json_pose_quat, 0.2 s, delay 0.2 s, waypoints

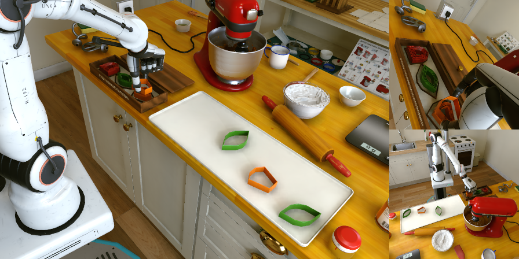R 495 296 981, -1 0 -100, 73 68 -1, 37, tips 21 27 176, 21 107 178, 9 63 92, -14 59 82, -31 59 74. Base. Camera 39 -600 1649, 47 58 -67, 81 -58 6
{"arm": {"position": [0.495, 0.296, 0.981], "rotation": [0.003, -0.399, -0.917, 0.004], "gripper": 0.037, "thumb": [0.021, 0.027, 0.176], "index": [0.021, 0.107, 0.178], "middle": [0.009, 0.063, 0.092], "ring": [-0.014, 0.059, 0.082], "little": [-0.031, 0.059, 0.074]}, "base": [0.000, 0.000, 0.000]}

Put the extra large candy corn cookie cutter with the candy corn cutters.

{"arm": {"position": [0.495, 0.294, 0.979], "rotation": [-0.011, -0.392, -0.920, 0.002], "gripper": 0.022, "thumb": [0.022, 0.032, 0.176], "index": [0.022, 0.102, 0.177], "ring": [-0.015, 0.060, 0.082], "little": [-0.030, 0.058, 0.074]}}
